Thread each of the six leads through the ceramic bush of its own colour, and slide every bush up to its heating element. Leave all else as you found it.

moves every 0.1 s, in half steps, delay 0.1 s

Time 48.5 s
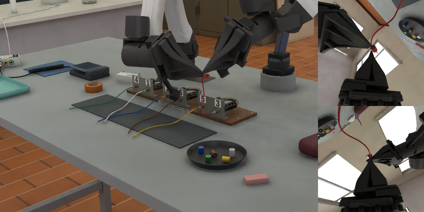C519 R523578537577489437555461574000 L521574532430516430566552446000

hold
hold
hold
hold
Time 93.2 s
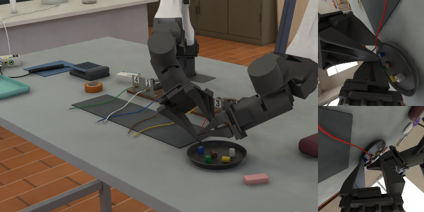C519 R524606511534560427578439486044 L514604509407537495536586464001

hold
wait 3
R497494483493502503460
R497494483493502503460
R497494483493502503470
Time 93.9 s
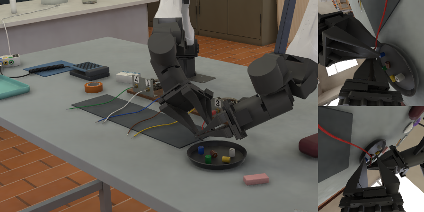C519 R524606511534560427578439486008 L514604509407537495536586464001

hold
L502476490
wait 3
L502478490495496505521
R499494485493502503500 L504478493495496505524
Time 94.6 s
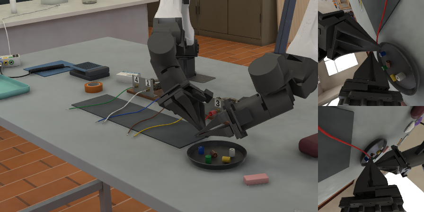C519 R523606511532560427579440486000 L514603508407537495536586464010

R494494501501510504500 L503468495491504502500
R487494516511522508500 L505458497486512499500
R477496524518534514500 L513450498480520496500
R471494531521544517500 L519444498475528493500
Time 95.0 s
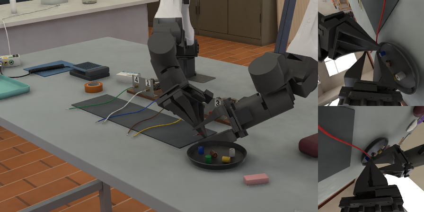C519 R522607511527562427579442480000 L514603509408538496536585461025

R467480532522552521500 L522444492473532492500
R462466527518556522500 L526456493472534488500
R456458524516558524500 L525488497477536483500
R452462527518560524500 L526516503480536476500
